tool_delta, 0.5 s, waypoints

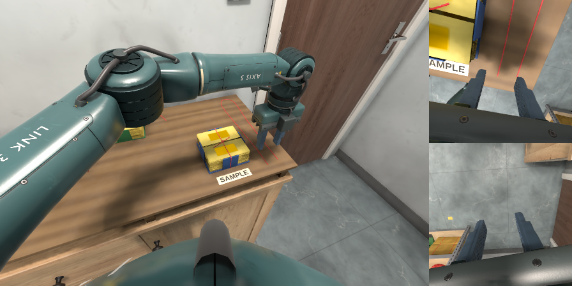R 405 239 139, 0 100 1, -50 -1 87, 44. L 151 353 356, -1 100 0, 94 1 34, 44. Base. Head 0 45. Camera 1284, 0 71 71, 100 0 0

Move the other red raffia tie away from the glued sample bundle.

R500500500 L500501507500500500478 B500500500 E501500
